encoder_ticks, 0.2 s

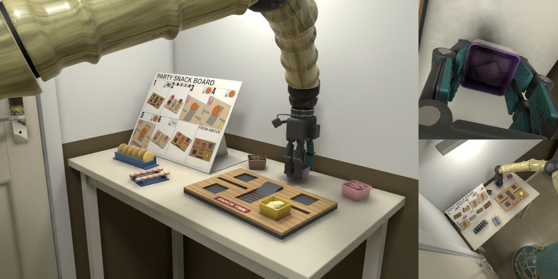R joints 112 23 32 67 -47 -58 -70, 938 -291 39, 0 0 -100, 100 0 0, 55. Torso joints 658. Base. Camera -21 -773 417, 73 63 -27, 65 -76 0
3317,2315,2410,2814,1518,1390,1252,55,658,0,0,2048

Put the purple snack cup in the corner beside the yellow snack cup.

3360,2334,2405,2853,1515,1377,1269,50,658,0,0,2048
